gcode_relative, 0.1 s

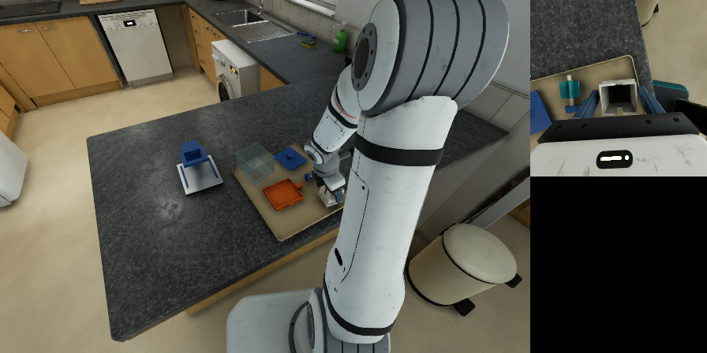R 449 -128 975, 9 -35 -93, -97 -25 0, 72. Camera 2 141 1568, 66 -7 -74, -11 -99 0

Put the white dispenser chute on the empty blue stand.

G91 G1 X0.4 Y-0.4 Z-1.1
